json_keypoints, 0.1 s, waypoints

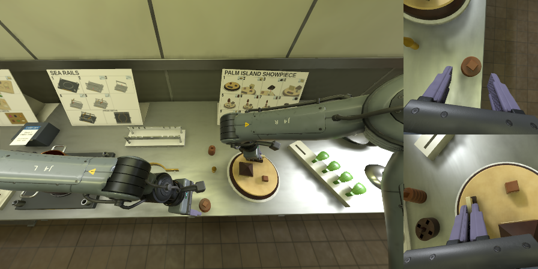R 485 -255 93, 2 -55 -84, -97 18 -14, 7. L 305 12 96, -5 -49 -87, -99 10 0, 64. Base. Camera 231 -2 636, 56 -1 -83, -2 -100 0
{"right": {"points": [482.0, -189.5, 193.4, 497.9, -257.7, 95.0, 471.3, -252.7, 91.1]}, "left": {"points": [311.2, 70.5, 200.2, 263.6, 16.4, 95.4, 347.4, 7.7, 95.7]}, "base": [0.0, 0.0, 0.000]}

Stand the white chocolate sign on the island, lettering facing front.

{"right": {"points": [484.5, -190.4, 192.5, 497.8, -256.8, 92.6, 472.3, -252.0, 89.4]}, "left": {"points": [311.1, 70.9, 200.3, 263.4, 16.8, 95.6, 347.3, 8.1, 95.8]}, "base": [0.4, 0.0, 0.000]}
